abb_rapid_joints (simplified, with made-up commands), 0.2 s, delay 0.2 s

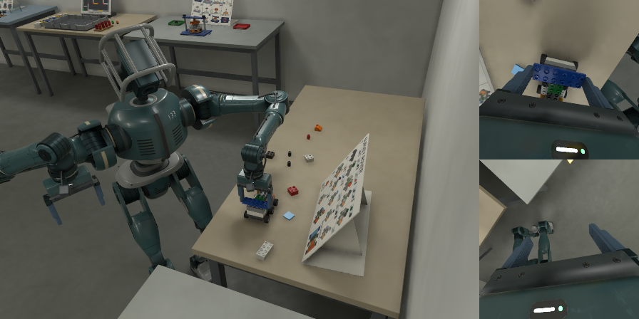R joints 140 69 -110 104 -66 112 -143, 369 -361 306, 0 0 -100, 0 -100 0, 110. L joints 98 42 -100 103 95 -84 1, 459 175 90, 0 0 -100, -86 -52 0, 95. Torso joints 304. Base. Camera 1295 -411 996, -69 44 -58, 58 81 -7
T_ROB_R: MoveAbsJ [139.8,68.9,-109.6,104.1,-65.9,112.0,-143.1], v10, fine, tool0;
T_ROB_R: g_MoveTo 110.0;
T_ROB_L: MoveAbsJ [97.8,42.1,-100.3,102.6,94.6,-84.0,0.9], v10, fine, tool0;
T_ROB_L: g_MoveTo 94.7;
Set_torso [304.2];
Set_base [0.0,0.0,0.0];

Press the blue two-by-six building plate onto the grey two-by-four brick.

T_ROB_L: MoveAbsJ [97.4,42.1,-100.4,102.6,94.2,-83.7,0.9], v20, fine, tool0;
T_ROB_L: g_MoveTo 84.8;
